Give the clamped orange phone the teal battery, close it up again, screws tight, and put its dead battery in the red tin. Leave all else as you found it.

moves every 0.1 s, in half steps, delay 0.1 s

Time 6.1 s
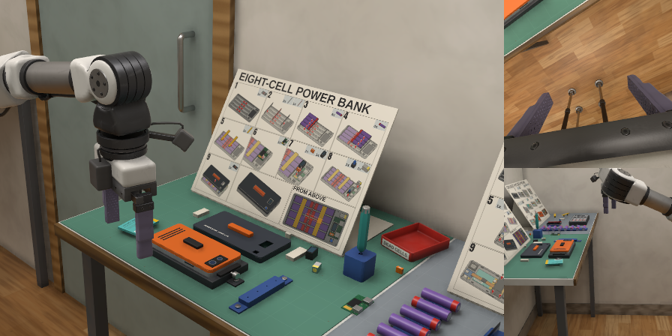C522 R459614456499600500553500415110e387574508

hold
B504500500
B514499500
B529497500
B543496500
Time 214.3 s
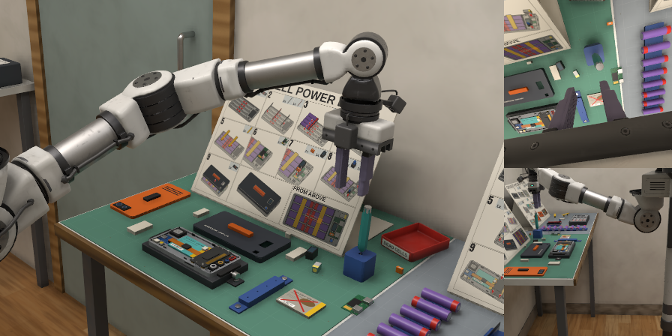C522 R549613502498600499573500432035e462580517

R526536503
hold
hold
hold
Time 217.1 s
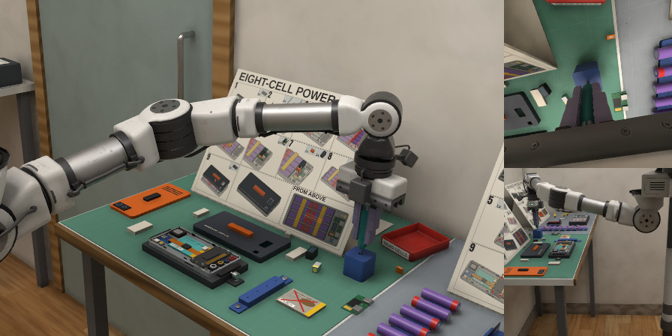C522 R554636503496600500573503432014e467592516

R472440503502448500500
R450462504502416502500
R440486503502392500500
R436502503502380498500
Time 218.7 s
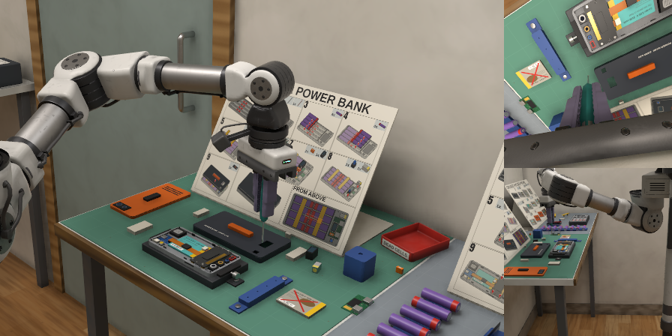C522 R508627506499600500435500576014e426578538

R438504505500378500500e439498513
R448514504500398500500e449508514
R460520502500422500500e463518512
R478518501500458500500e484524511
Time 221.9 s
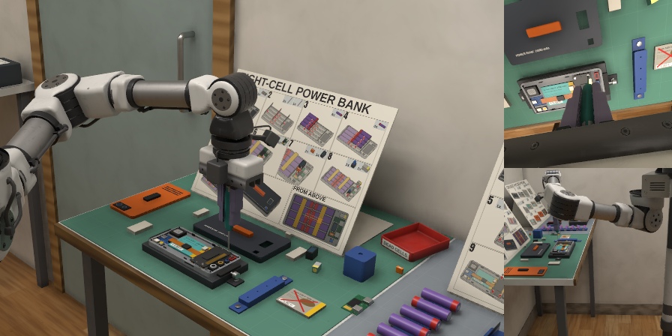C522 R495633507499600499567500426014e414590545

R500502500502626498500e500502500
R500500500500616500500
R500496500
R500492500500506500500
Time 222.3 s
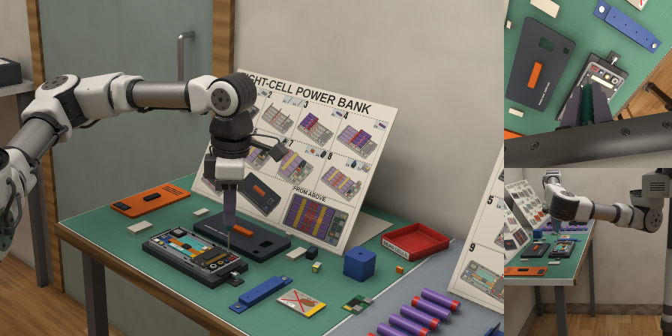C522 R495633507499600499491499400014e414591545

R500490500502444500500e492470494
R500492500502402500500e488456490
R500496500500380500500e488464492
R500498500498376500500
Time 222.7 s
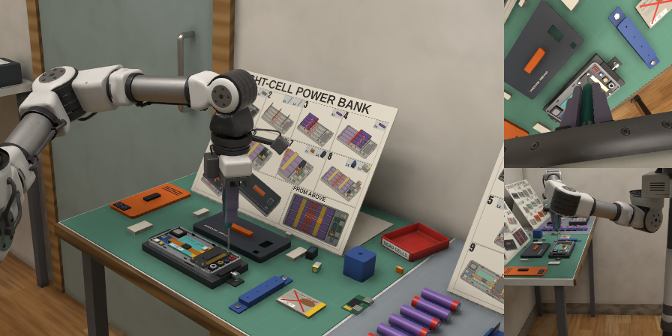C522 R495631507499600500535500406014e413587544

R500500500498376500500
R500498502500376500500e490468490
R498498500500376500500e494492498
R498498500500376500500e498496498
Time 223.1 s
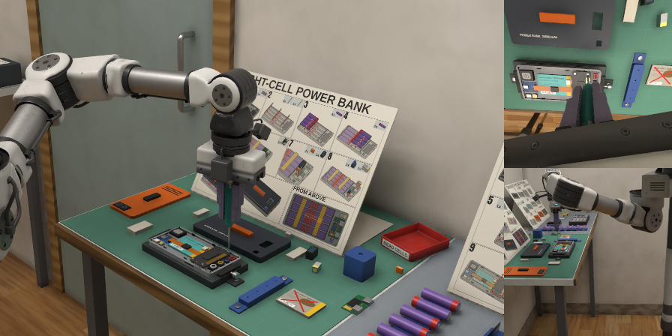C522 R495631507499600499594501466014e411580542

R500500500500376500500e500500500
R500500500500374500500e498494498
R500500498500374500500e500504502
R498500500500376500500e500506502
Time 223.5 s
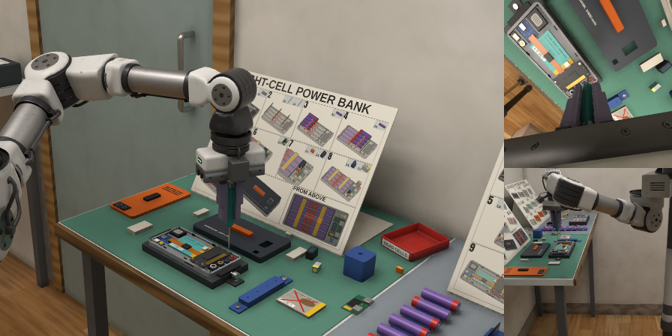C522 R494631507499600499586501550014e411579542

R500498500500376500500e500502500
R500498500500376500500e500500500
R500498498500376500500e500496498
R500500498500376500500e500500500
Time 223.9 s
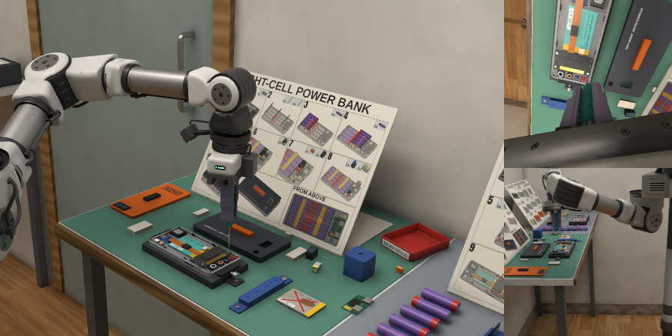C522 R494630507499600499517501598014e411580542

R500500500500374500500e500496498
R500500500500374500500e504506502
R500500500500376500500e500496498
R500500498500376500500e502492496
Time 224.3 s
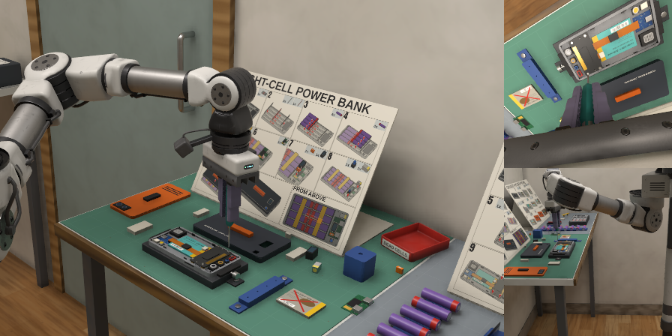C522 R494630507500600499436500576014e411580542

R500498500500374500500e504504500
R500498498500382500500e502500500
R502500500500424500500
hold
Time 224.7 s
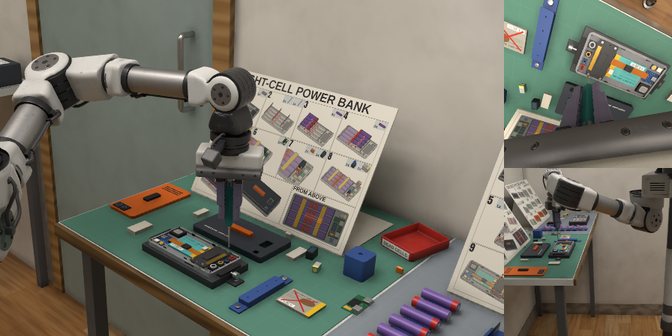C522 R495630507500600499400500504014e411580542

R500500500500494500500
hold
hold
hold
R500504500500502500500
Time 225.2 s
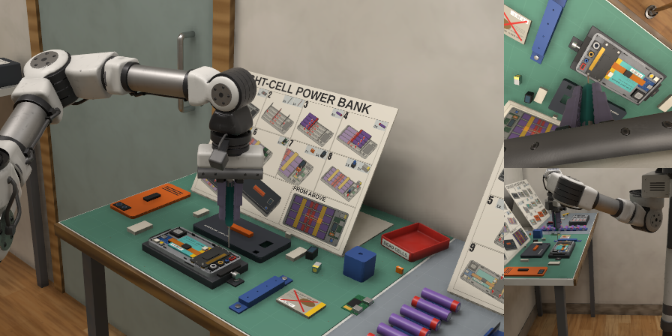C522 R495630507500600500400500498014e411578542

R500510500
R500514500
R500512500500504500500
R500506500500524500500
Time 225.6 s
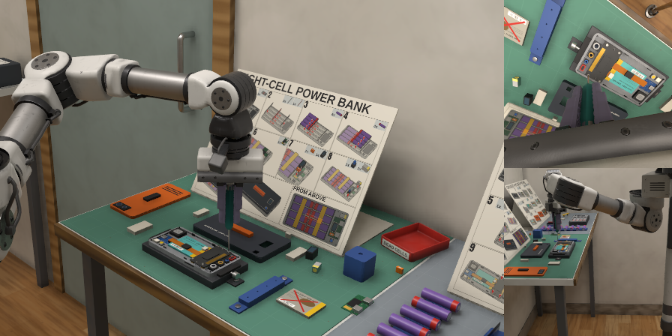C522 R495632507499600500400499499014e411579542

R500502500500550500500
R500502500500582500500
R500502500500608500500
R500500502498622500500e511550514
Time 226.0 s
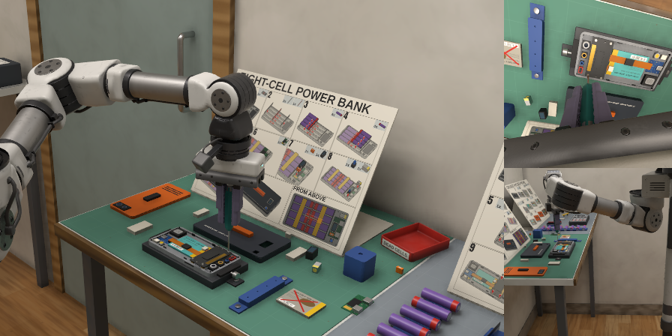C522 R494633507499600500408499540014e412582543

R500500502498624500500
R500502502500624500500e504518504
R500502500500624498500
R500502502500624500500e494494500
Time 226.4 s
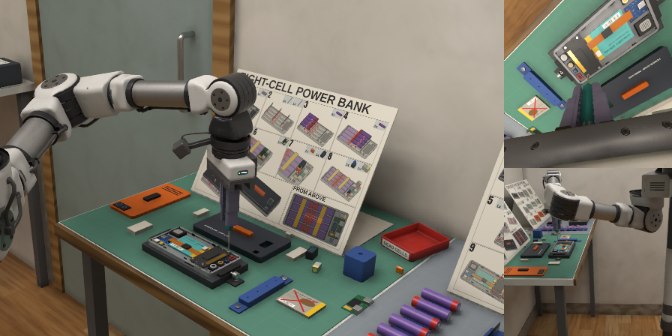C522 R494633507499600499471500596014e414590545

R500500502500626500500e498498500
R500500500500626500500e498496500
R500500500500624500500e500498500
R502500500500624500500e504504500
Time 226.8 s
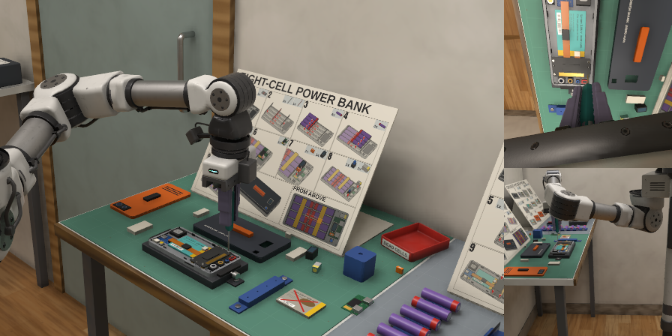C522 R494633507499600499555501583014e414590545

R502500500500624500500e500494498
R502500500500624500500
R500502500500624500500e496494500
R500502500500626498500e498500500
